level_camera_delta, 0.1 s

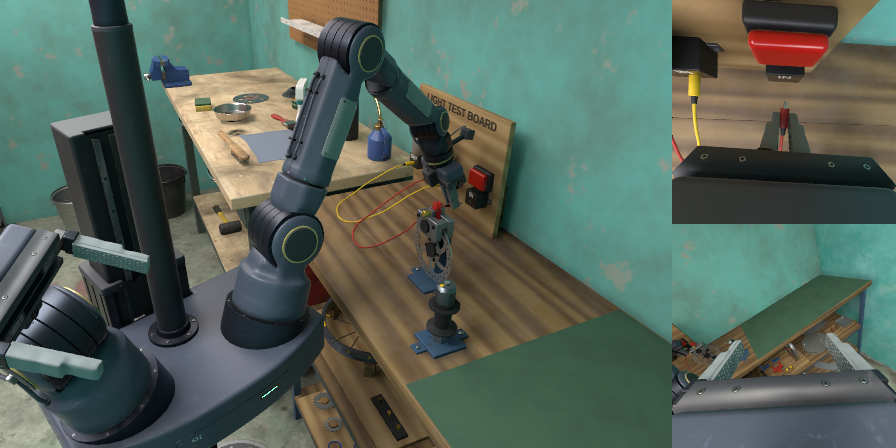R -211 309 387, 96 29 -1, -9 26 -96, 110. L 278 564 1115, 35 93 13, 36 -1 -93, 11. Base. Camera 664, 0 49 87, 100 0 0

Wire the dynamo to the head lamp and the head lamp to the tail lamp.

R500500500 L511503506501496501489 B500500500
